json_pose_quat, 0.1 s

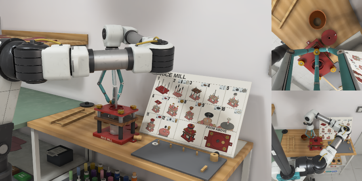R 471 -180 140, -3 -4 -100, 28 -96 3, 19, tips 0 -16 198, 13 8 199, -14 8 199. Base. Camera -531 -906 471, 83 50 -22, 52 -85 2
{"arm": {"position": [0.471, -0.180, 0.140], "rotation": [0.016, 0.990, 0.142, -0.020], "gripper": 0.019, "thumb": [0.000, -0.016, 0.198], "index": [0.013, 0.008, 0.199], "middle": [-0.014, 0.008, 0.199]}, "base": [0.000, 0.000, 0.000]}

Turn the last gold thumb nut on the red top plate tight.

{"arm": {"position": [0.471, -0.179, 0.141], "rotation": [0.021, 0.983, -0.184, -0.015], "gripper": 0.005, "thumb": [0.000, -0.003, 0.194], "index": [-0.004, -0.003, 0.191], "middle": [0.003, -0.004, 0.191]}}
